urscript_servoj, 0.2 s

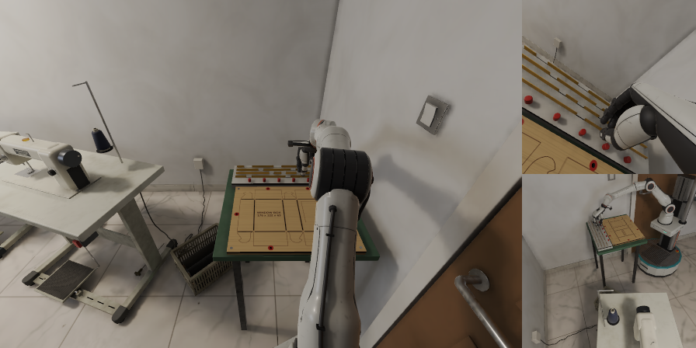R joints 34 39 70 2 42 -30, 730 -394 873, -1 2 -100, 92 -38 -2, 7, tips 21 53 177, 34 81 178, 9 81 178, -14 57 94, -30 56 85. Torso joints 390. Base. Head -23 36. Camera 23 121 1473, 74 -31 -59, -39 -92 0
servoj([0.5966, 0.6748, 1.2241, 0.0285, 0.7358, -0.5238])
rq_move(242)
set_thumb([0.021, 0.053, 0.177])
set_index([0.034, 0.081, 0.178])
set_middle([0.009, 0.081, 0.178])
set_ring([-0.014, 0.057, 0.094])
set_little([-0.030, 0.056, 0.085])
set_torso([0.390])
set_base([0.000, 0.000, 0.0000])
set_head([-0.4001, 0.6273])

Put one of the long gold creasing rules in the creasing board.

servoj([0.5969, 0.6803, 1.2308, 0.0366, 0.7214, -0.5249])
rq_move(241)
set_index([0.033, 0.081, 0.179])
